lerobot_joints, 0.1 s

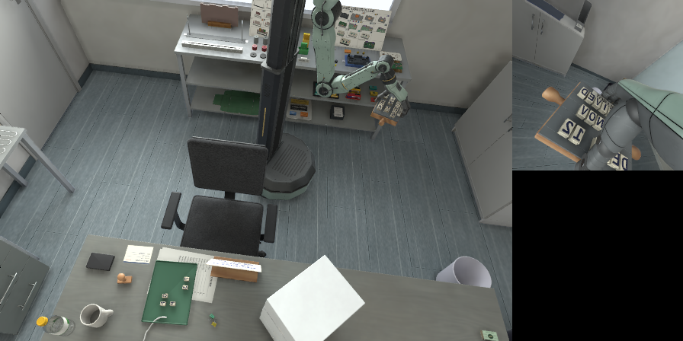R joints -3 9 134 -2 -106 2, 542 39 334, 0 0 -100, 100 0 0, 115, tips 20 -21 143, 28 130 146, 5 130 148, -16 130 143. Torso joints 747. Base. Camera 492 -1392 1500, -25 49 -84, 85 52 5
{"j1.pos": -3.3, "j2.pos": 9.1, "j3.pos": 133.5, "j4.pos": -2.2, "j5.pos": -105.7, "j6.pos": 2.0, "grip.pos": 100, "thumb_x.pos": 19.8, "thumb_y.pos": -21.4, "thumb_z.pos": 143.3, "index_x.pos": 27.8, "index_y.pos": 130.1, "index_z.pos": 145.9, "middle_x.pos": 5.2, "middle_y.pos": 130.0, "middle_z.pos": 147.9, "ring_x.pos": -15.9, "ring_y.pos": 130.3, "ring_z.pos": 143.2, "t1.pos": 746.6, "forward.pos": 0.0, "left.pos": 0.0, "turn_left.pos": 0.0}

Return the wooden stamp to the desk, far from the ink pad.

{"j1.pos": -3.2, "j2.pos": 9.3, "j3.pos": 133.9, "j4.pos": -2.2, "j5.pos": -106.3, "j6.pos": 1.8, "grip.pos": 100, "thumb_x.pos": 15.9, "thumb_y.pos": -0.4, "thumb_z.pos": 147.3, "index_x.pos": 27.8, "index_y.pos": 109.3, "index_z.pos": 150.9, "middle_x.pos": 4.6, "middle_y.pos": 119.2, "middle_z.pos": 149.0, "ring_x.pos": -15.8, "ring_y.pos": 127.4, "ring_z.pos": 144.2, "t1.pos": 746.9, "forward.pos": 52.2, "left.pos": -2.4, "turn_left.pos": -5.9}
